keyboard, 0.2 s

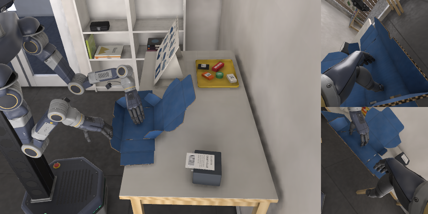R -311 869 833, 3 100 0, 94 -3 34, 73, tips 15 3 124, 21 91 125, 4 91 125, -13 92 122, -28 93 108. L -169 951 1050, 22 97 1, -12 2 99, 84, tips 14 4 124, 20 -95 125, 4 -96 125, -13 -96 122, -27 -95 107. Base. Camera 1768, -3 65 76, 100 5 0

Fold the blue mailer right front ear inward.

R> a7 f28 s7 e3 j2 L> x2
